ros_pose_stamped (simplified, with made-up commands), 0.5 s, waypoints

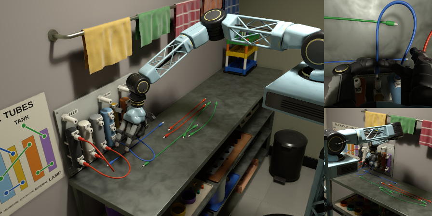R 696 405 87, 4 12 -99, -12 99 12, 0, tips 0 -15 158, 30 95 177, 0 8 158, -30 95 176. Base. Camera -222 1161 867, 62 -64 -46, -73 -68 -4
pose: {position: {x: 0.6965, y: 0.4048, z: 0.0870}, orientation: {x: -0.059, y: 0.996, z: 0.060, w: 0.021}}
gripper: {position: 0.0000}
thumb: {thumb_x: 0.0000, thumb_y: -0.0152, thumb_z: 0.1575}
index: {index_x: 0.0303, index_y: 0.0946, index_z: 0.1766}
middle: {middle_x: 0.0000, middle_y: 0.0079, middle_z: 0.1583}
ring: {ring_x: -0.0303, ring_y: 0.0948, ring_z: 0.1762}
base: {forward: 0.0000, left: 0.0000, turn_left: 0.000}

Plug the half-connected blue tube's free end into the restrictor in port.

pose: {position: {x: 0.7025, y: 0.4080, z: 0.0820}, orientation: {x: -0.076, y: 0.995, z: 0.064, w: 0.024}}
thumb: {thumb_x: 0.0000, thumb_y: -0.0082, thumb_z: 0.1535}
index: {index_x: 0.0303, index_y: 0.0945, index_z: 0.1767}
middle: {middle_x: 0.0000, middle_y: -0.0015, middle_z: 0.1533}
ring: {ring_x: -0.0303, ring_y: 0.0954, ring_z: 0.1761}
